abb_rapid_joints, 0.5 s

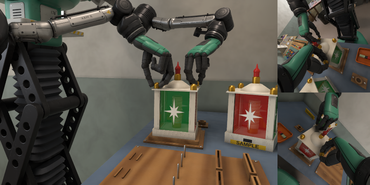R joints 10 13 -50 113 -7 -81 42, 370 26 974, -1 1 -100, 98 19 -1, 12, tips 14 33 124, 24 60 125, 6 60 125, -10 41 58, -22 41 52. L joints 50 19 -46 54 79 -99 -109, 475 130 975, 1 -1 -100, 66 75 0, 13, tips 16 -32 124, 24 -59 125, 6 -60 125, -10 -41 58, -22 -41 53. Torso joints 450. Base. Camera 523 -604 1028, -31 94 -13, 95 31 0
T_ROB_R: MoveAbsJ [9.8,13.2,-49.6,112.8,-7.4,-80.6,41.8], vmax, fine, tool0;
T_ROB_R: g_MoveTo 12.4;
T_ROB_R: Set_thumb [14.3,33.0,124.0];
T_ROB_R: Set_index [23.8,60.4,125.5];
T_ROB_R: Set_middle [6.0,60.5,125.1];
T_ROB_R: Set_ring [-9.6,41.0,57.7];
T_ROB_R: Set_little [-21.8,41.0,52.4];
T_ROB_L: MoveAbsJ [49.9,19.2,-45.9,54.0,79.2,-98.9,-108.6], vmax, fine, tool0;
T_ROB_L: g_MoveTo 12.9;
T_ROB_L: Set_thumb [15.9,-31.9,124.2];
T_ROB_L: Set_index [23.7,-59.4,125.2];
T_ROB_L: Set_middle [6.4,-60.2,125.5];
T_ROB_L: Set_ring [-9.5,-40.7,57.9];
T_ROB_L: Set_little [-21.8,-40.7,52.8];
Set_torso [450.2];
Set_base [0.0,0.0,0.0];

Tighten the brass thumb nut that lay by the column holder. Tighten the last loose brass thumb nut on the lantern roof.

T_ROB_R: MoveAbsJ [28.4,25.7,-52.1,102.3,54.2,-67.3,-24.4], vmax, fine, tool0;
T_ROB_R: g_MoveTo 17.4;
T_ROB_R: Set_thumb [14.3,31.0,124.0];
T_ROB_R: Set_index [23.9,63.1,125.1];
T_ROB_R: Set_middle [6.0,63.1,125.0];
T_ROB_R: Set_ring [-9.5,40.4,58.4];
T_ROB_R: Set_little [-21.6,41.0,52.8];
T_ROB_L: MoveAbsJ [22.4,34.0,-31.1,93.5,63.4,-63.0,-43.5], vmax, fine, tool0;
T_ROB_L: g_MoveTo 19.0;
T_ROB_L: Set_thumb [15.4,-29.4,124.2];
T_ROB_L: Set_index [23.7,-64.0,125.1];
T_ROB_L: Set_middle [6.4,-64.9,125.4];
T_ROB_L: Set_ring [-9.5,-40.3,60.1];
T_ROB_L: Set_little [-21.5,-40.7,53.3];
